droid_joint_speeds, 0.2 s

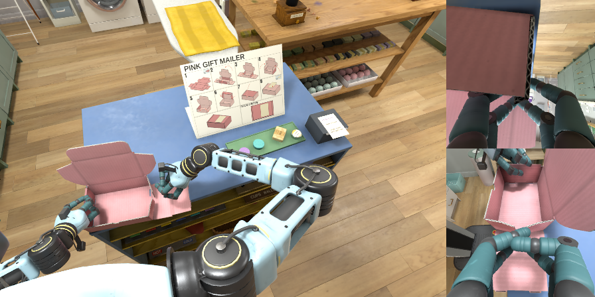R joints 58 67 -84 113 110 -43 29, 403 -120 883, 3 71 -70, 100 -4 0, 0, tips 19 7 121, 19 -3 96, -19 17 129, -19 -20 131. L joints 18 52 -68 132 -17 -70 -7, 426 132 861, 81 -9 -58, 4 99 -9, 11, tips 18 17 128, 19 -10 127, -19 -9 132, -19 1 130. Torso joints 709. Base. Camera 26 -212 1627, 53 -17 -83, -27 -96 2

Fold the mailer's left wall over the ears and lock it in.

[-0.03, 0.02, 0.01, -0.01, 0.02, 0.00, -0.05, 1.00, 0.000, 0.000, 0.000, 0.000, 0.000, 0.000, 0.000, 0.000, 0.000, 0.000, 0.000, 0.000, 0.00, 0.00, 0.00, 0.00, 0.00, 0.00, 0.00, 1.00, 0.000, 0.000, 0.000, 0.000, 0.000, 0.000, 0.000, 0.000, 0.000, 0.000, 0.000, 0.000, 0.000, 0.000, 0.000, 0.00]
